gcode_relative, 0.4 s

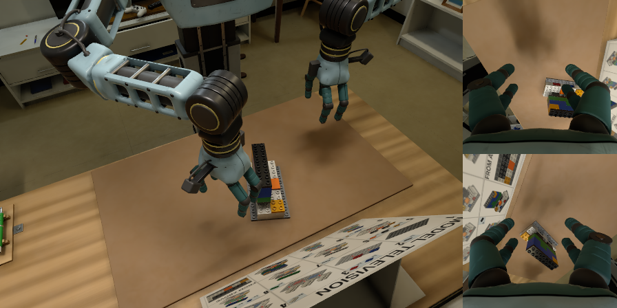R 562 -195 192, 0 1 -100, -86 -51 0, 76, tips 19 -46 131, 19 46 131, -19 46 131, -19 -46 131. L 421 113 190, 0 0 -100, 98 -19 0, 76, tips 19 46 131, 19 -46 131, -19 -46 131, -19 46 131. Base. Camera 879 -294 682, -62 22 -75, 39 92 -5

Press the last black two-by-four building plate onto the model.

T1 G91 G1 X0.0 Y-0.3 Z-0.5 A0.0 B0.0 C0.0 S75.6
T2 G91 G1 X0.4 Y0.0 Z-0.3 A-0.2 B0.0 C0.2 S76.0
